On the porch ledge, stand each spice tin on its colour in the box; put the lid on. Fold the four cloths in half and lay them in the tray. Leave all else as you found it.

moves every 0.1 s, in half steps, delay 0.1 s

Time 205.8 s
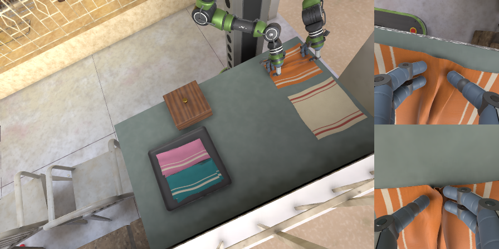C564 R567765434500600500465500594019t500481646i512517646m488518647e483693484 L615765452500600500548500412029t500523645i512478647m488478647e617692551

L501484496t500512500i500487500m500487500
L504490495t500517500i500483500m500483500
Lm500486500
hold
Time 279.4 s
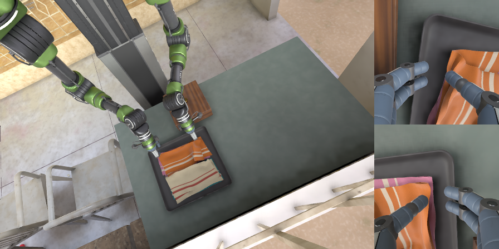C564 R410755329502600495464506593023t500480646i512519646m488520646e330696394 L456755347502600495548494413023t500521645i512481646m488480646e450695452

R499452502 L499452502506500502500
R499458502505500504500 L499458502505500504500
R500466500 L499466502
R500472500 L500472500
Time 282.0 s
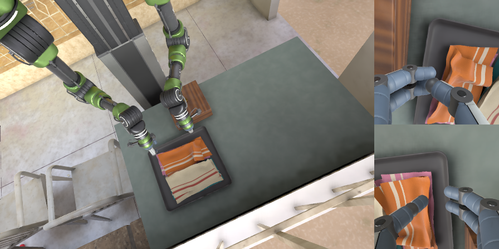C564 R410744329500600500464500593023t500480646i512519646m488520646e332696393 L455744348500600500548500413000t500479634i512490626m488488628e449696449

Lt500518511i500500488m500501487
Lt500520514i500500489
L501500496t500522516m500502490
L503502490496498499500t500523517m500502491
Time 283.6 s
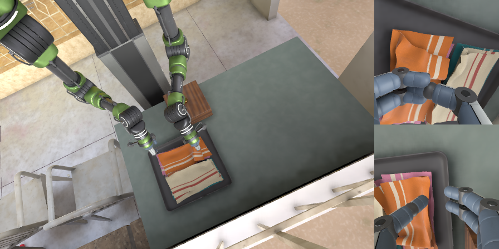C564 R410744329500600500464500593023t500480646i512519646m488520646e332696393 L464748324509598481555479419000t500474622i512484616m488483616e448698436

L510502474t500527521
L504500487494498498500
hold
hold
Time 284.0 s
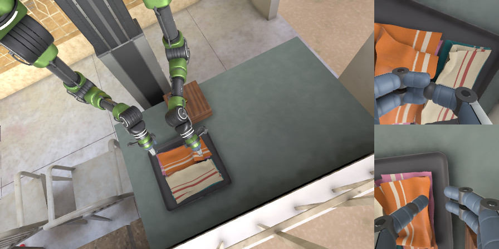C564 R410744329500600500464500593023t500480646i512519646m488520646e332696393 L465749320511597477556475421000t500474622i512484616m488483616e448698433

L499500502m500498493
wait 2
Lt500525520i500497497m500499496
Lt500535525i500493507m500495506
Lt500560531i500477524m500478524
Lt500586529i500451531m500452531
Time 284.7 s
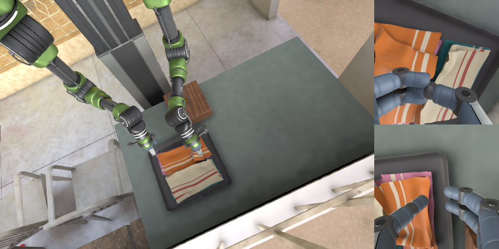C564 R410744329500600500464500593023t500480646i512519646m488520646e332696393 L465749320511597477556475421000t500475623i512485617m488484618e448698433

Lt500594520i500437523m500437522
Li500446508m500449507
Lt500535490
Li500495498m500496498
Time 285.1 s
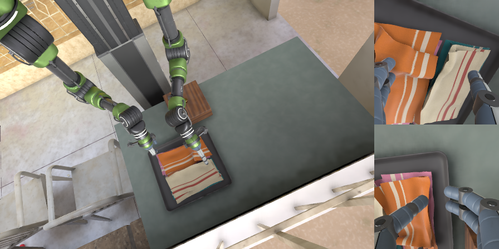C564 R410744329500600500464500593023t500480646i512519646m488520646e332696393 L465749320511597477556475421119t500563651i512428648m488427648e448698433

Lt500507497i500500499m500500499
Lt500499499i500504500m500504500
L498498501502498501500t500494502i500505502m500505502
L498498501501496502500t500496500i500503500m500503500
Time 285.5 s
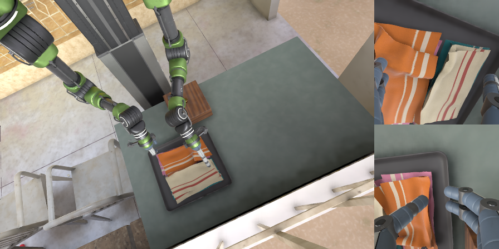C564 R410744329500600500464500593023t500480646i512519646m488520646e332696393 L465749320511597477556475421126t500577646i512425647m488425646e448698433

L495498503505492506500t500497499i500503500m500504500
L493500504506490508500
L491500503508486509500t500498499i500503499m500503499
L488500505509484511500t500496499i500503499m500503499
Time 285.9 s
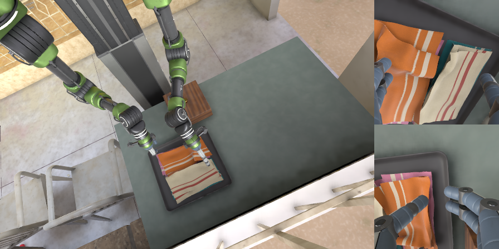C564 R410744329500600500464500593023t500480646i512519646m488520646e332696393 L465749320509597479559477423124t500571646i512430647m488430647e448698432

L486500504511480514500t500495500i500504500m500504500
L486498504512478514500t500495500i500505500m500505500
L486498504512476514500t500495500i500505500m500505500
L486500504514476515500t500495500i500505500m500505500
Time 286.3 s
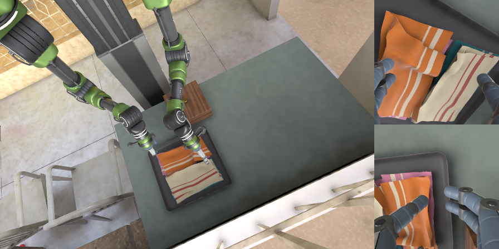C564 R410744329500600500464500593023t500480646i512519646m488520646e332696393 L463749320504599485568486428115t500566645i512435647m488435647e449698428

L486500506514476517500t500495500i500505500m500505500
L484500504514476517500t500495500i500505500m500505500
L486500506514476517500t500495500i500505500m500505500
L486500504512476516500t500495500i500505500m500504500
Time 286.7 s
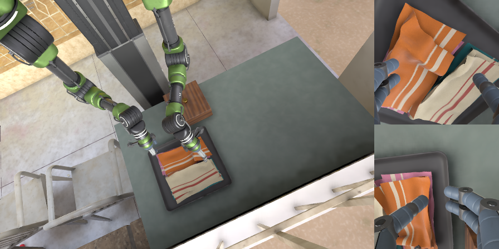C564 R410744329500600500464500593023t500480646i512519646m488520646e332696393 L460750321498600492577497437102t500560645i512441647m488441647e448698423

L486500506512476516500t500494501i500505501m500505501
L486500504512476516500t500498500i500502500m500502500
L486500504514476517500
L486500504514478517500
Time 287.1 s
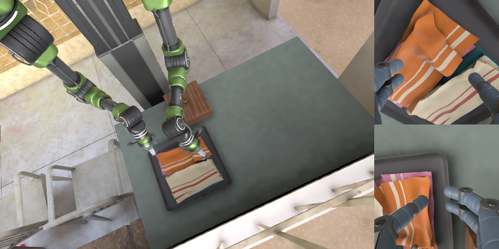C564 R410744329500600500464500593023t500480646i512519646m488520646e332696393 L458750322489599498585508448091t500554646i512446647m488446647e449698418

L486500504514478515500t500501500
L486500506514476515500
L486500506514476515500
L486502506512476516500
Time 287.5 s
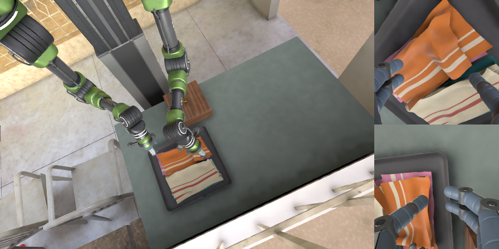C564 R410744329500600500464500593023t500480646i512519646m488520646e332696393 L456750322481598504590519460092t500555646i512446647m488446647e449697414

L488508505511480514500
L491514503509484511500
L493524504506490508500
L495530503
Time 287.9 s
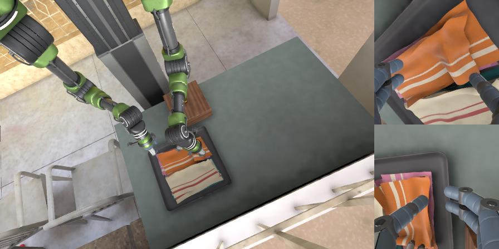C564 R410744329500600500464500593023t500480646i512519646m488520646e332696393 L454751323472596507592529472093t500556646i512446647m488446647e449696410

L497532503
L499526502
L499516502
hold
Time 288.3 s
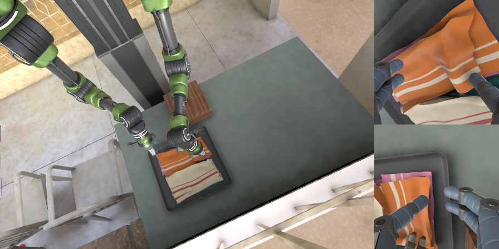C564 R410744329500600500464500593023t500480646i512519646m488520646e332696393 L453756323470595508592531475093t500556646i512446647m488446647e449696410

hold
L499500502
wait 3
L499500502
L499502502500498500500
L499504502
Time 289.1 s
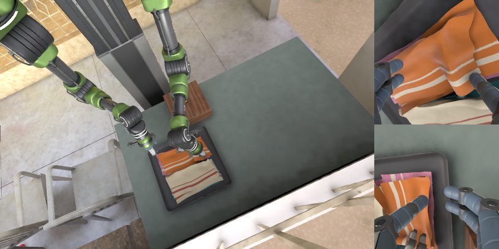C564 R410744329500600500464500593023t500480646i512519646m488520646e332696393 L453757323470595508592531475093t500556646i512446647m488446647e449696410

L500504500
L502504501
L502504501
L501504502
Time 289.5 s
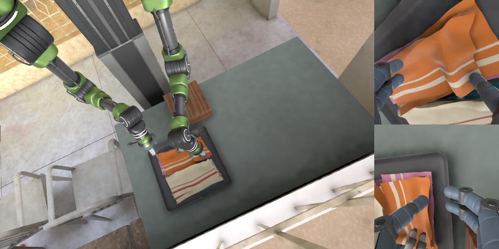C564 R410744329500600500464500593023t500480646i512519646m488520646e332696393 L453758323470595508592531475093t500556646i512446647m488446647e449696409

L499504502
L499504502
L499504502
L499504502
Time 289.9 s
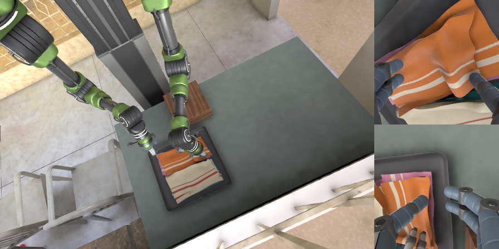C564 R410744329500600500464500593023t500480646i512519646m488520646e332696393 L453759323470595508592531475093t500556646i512446647m488446647e449696409

L499504502
L499504502
L499506502
L499506502
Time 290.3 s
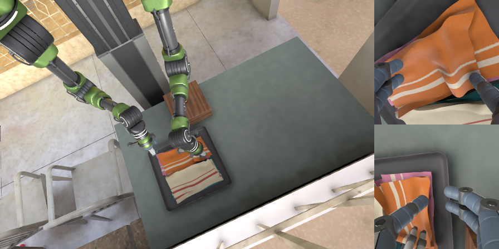C564 R410744329500600500464500593023t500480646i512519646m488520646e332696393 L453759323470595508592531475093t500555646i512446647m488446647e449696409

L499498502
L499498502
hold
hold
hold
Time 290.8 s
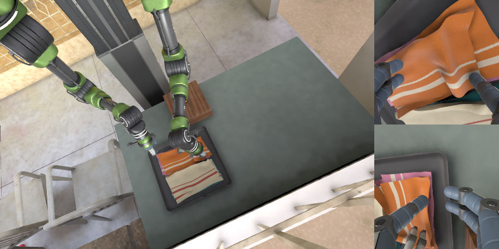C564 R410744329500600500464500593023t500480646i512519646m488520646e332696393 L453759323471595508592530475092t500555646i512446647m488446647e449696409

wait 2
L501500502
L503500505502500501500
L507500506
L508500507t500501499
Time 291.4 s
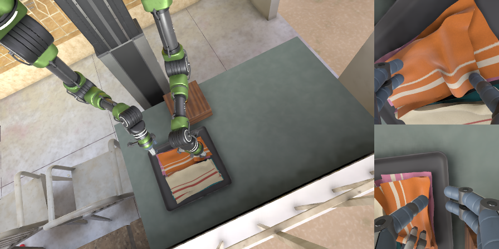C564 R410744329500600500464500593023t500480646i512519646m488520646e332696393 L453759323470595508592531475092t500555646i512446647m488446647e449696409

L510500507
L510500507
L512500510
L512500510t500501500
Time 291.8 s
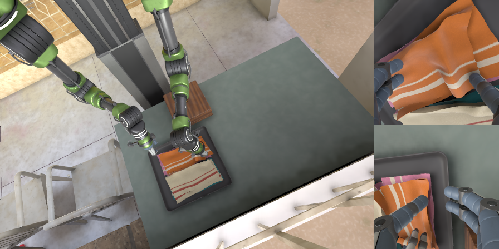C564 R410744329500600500464500593023t500480646i512519646m488520646e332696393 L455759324470595508592531476092t500555645i512446647m488446647e450696410

L512500510
L510500507
L508500507
L507500506t500501501
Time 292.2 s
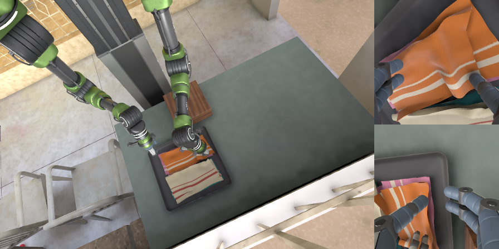C564 R410744329500600500464500593023t500480646i512519646m488520646e332696393 L457759325470595509592531476092t500555645i512446647m488446647e450697411

hold
hold
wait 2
R505500497
R511504493
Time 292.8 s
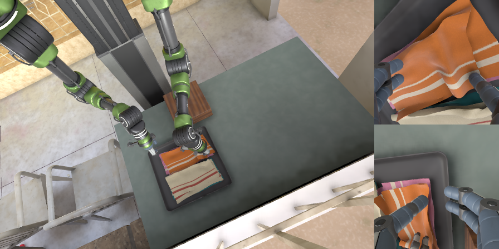C564 R410744329500600500464500593023t500480646i512519646m488520646e332696393 L457759326471595508592531475092t500555646i512446647m488446647e450697411

R520508483
R526510476
R534512469
R538516465 Lt500502499
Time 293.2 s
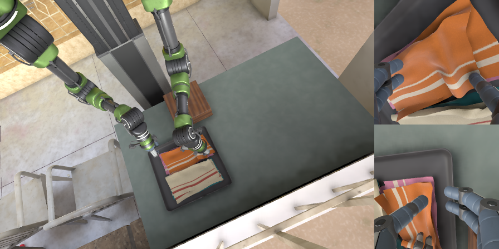C564 R412745327500600500464500593023t500480646i512519646m488520646e335697391 L457759326471595508592531475092t500555646i512446647m488446647e450697411

R541518462
R543518461
R543518461
R543518461
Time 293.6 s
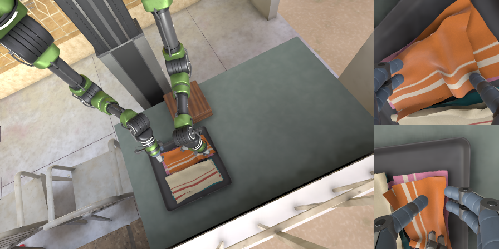C564 R418748321500600500464500593023t500480646i512519646m488520646e341698387 L458759326471595508592531475093t500556645i512446647m488446647e450697411

R538520463500502500500
R536526465 Lt500501500
R530532469
R525538474
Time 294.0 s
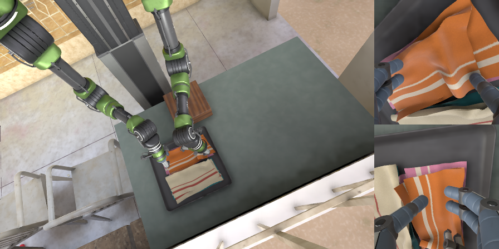C564 R425752315500600500464500593023t500480646i512519646m488520646e349698382 L458759326470595508592531476093t500556645i512446647m488446647e450697411

R516540480
R511542484
R507536490
R504528493
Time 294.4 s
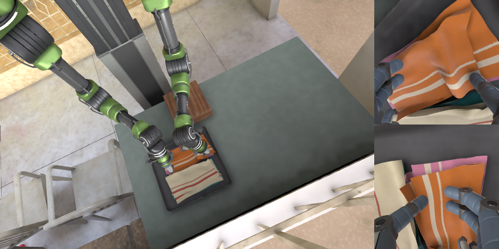C564 R428758311500600500465500594023t500480646i512519646m488520646e353698379 L458759326470595508592531476093t500556645i512446647m488446647e450697411

Lt500501501
hold
hold
Lt500501500
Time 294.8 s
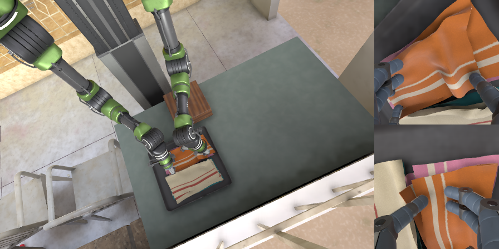C564 R429761310500600500464500593023t500480646i512519646m488520646e354698378 L458759326470595508592531476093t500555646i512446647m488446647e450697411

R499500502
hold
R499502502
R499502502
R499504502 Lt500501499
R500506500
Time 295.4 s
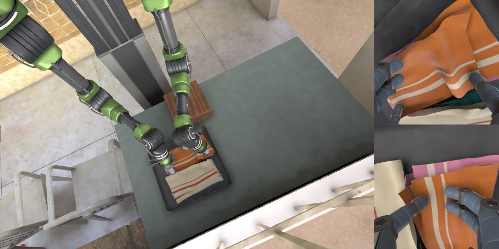C564 R429762310500600500465500593023t500480646i512519646m488520646e354698378 L458759326471595508592531476092t500555646i512446647m488446647e450697411

R500506500
R500506500
R499506502
hold
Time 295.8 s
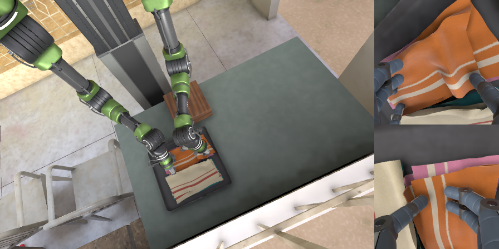C564 R429763309500600500464500593023t500480646i512519646m488520646e354698378 L458759326470595508592531476092t500555645i512446647m488446647e450697411

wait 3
R499502502
R499504502 Lt500501501
Rt500500499
hold
R499504502
hold
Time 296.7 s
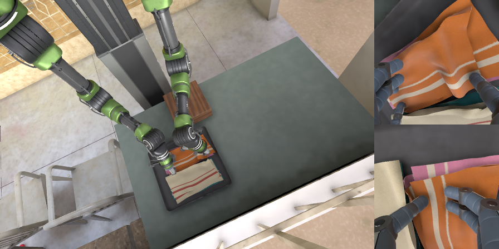C564 R429764310500600500465500594022t500480645i512519646m488520646e354698378 L458759326471595508592531476093t500555646i512446647m488446647e450697411

R499504502t500502500i500498500m500498500
Rt500507498i500495498m500494498
R498504501t500512496i500491497m500490497 Lt500500499
R496504501
R494502498t500504499i500496499m500496499
R492502498t500499501i500499501m500500501 Lt500501500
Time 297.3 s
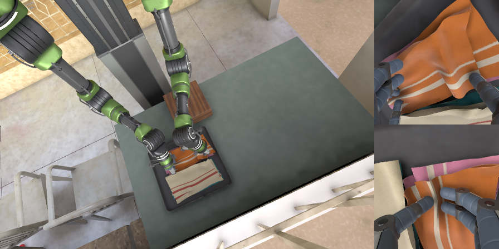C564 R429764309500600500465500594006t500489642i512513644m488512644e354698378 L458759326471595508592531476092t500555645i512446647m488446647e450697411

R490502497t500497503i500501502m500502502
R489504497t500496503i500502502m500503502
R487504496
R487506496 L500500500
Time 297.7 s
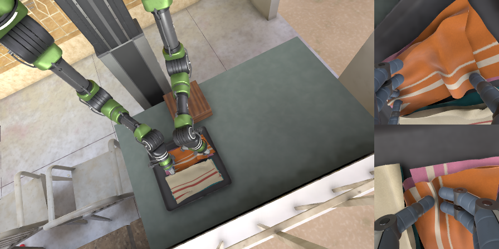C564 R428764309500600500465500593006t500488643i512512645m488512645e354698378 L458759326470595508592531476092t500555645i512446647m488446647e450697411

R487506496
R486506498
R486506498t500497501
R486506498 Lt500502500
